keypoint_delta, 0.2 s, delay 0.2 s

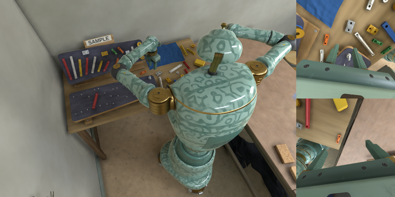R 448 945 931, -1 100 1, 62 0 79, 110. L -17 998 916, 1 100 -1, 66 -1 -75, 39. Base. Camera 1120, -4 84 54, 100 5 0

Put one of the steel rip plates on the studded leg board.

R500500500500500499500500499 L543545526496501498504500505 B500500500
